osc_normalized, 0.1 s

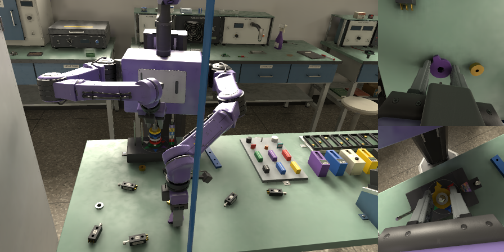R 297 -15 137, -49 7 -87, 13 99 0, 36. L 642 80 18, 0 0 -100, -99 -13 0, 43. Base. Camera 1261 72 698, -86 4 -51, 1 100 5

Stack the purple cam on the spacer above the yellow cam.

[0.015, -0.009, 0.064, 0.000, 0.000, 0.000, 0.23, -0.064, -0.018, 0.101, 0.000, 0.000, 0.077, 0.30, 0.000, 0.000, 0.000]
